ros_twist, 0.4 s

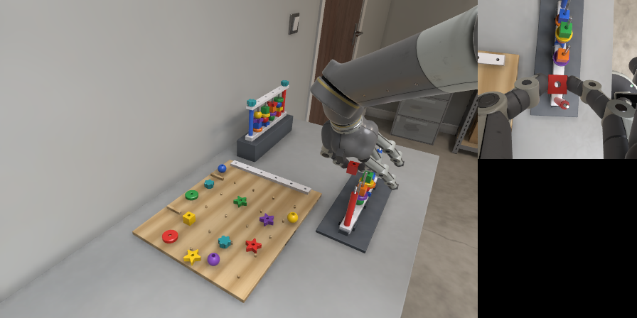R 517 -161 195, -14 -56 -82, -99 8 11, 19, tips 0 -22 176, 30 95 176, 0 20 178, -30 95 176. Base. Camera 469 536 595, 40 -76 -52, -88 -47 1

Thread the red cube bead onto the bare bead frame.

twist: {linear: {x: -0.050, y: -0.027, z: -0.054}, angular: {x: 0.00, y: 0.00, z: -0.08}}
gripper: {position: 0.004}
thumb: {thumb_x: 0.000, thumb_y: -0.010, thumb_z: 0.005}
index: {index_x: 0.000, index_y: 0.000, index_z: 0.000}
middle: {middle_x: 0.000, middle_y: 0.015, middle_z: 0.007}
ring: {ring_x: 0.000, ring_y: 0.000, ring_z: 0.000}
cmd_vel: {linear: {x: 0.000, y: 0.000}, angular: {z: 0.000}}
